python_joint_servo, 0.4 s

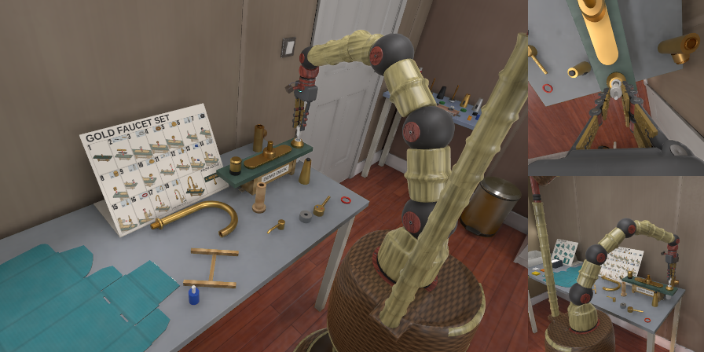R joints 19 27 19 66 -1 67 83, 687 -234 207, -1 -1 -100, 98 -21 0, 22. Torso joints 115. Base. Camera -116 774 818, 57 -59 -57, -67 -74 9
arm.servo_j([0.339, 0.478, 0.334, 1.152, -0.015, 1.173, 1.446])
arm.gripper.move(0.022)
torso.move(0.115)
base.move(0.000, 0.000, 0.000)

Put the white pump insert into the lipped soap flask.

arm.servo_j([0.338, 0.490, 0.366, 1.174, -0.015, 1.105, 1.447])
arm.gripper.move(0.013)
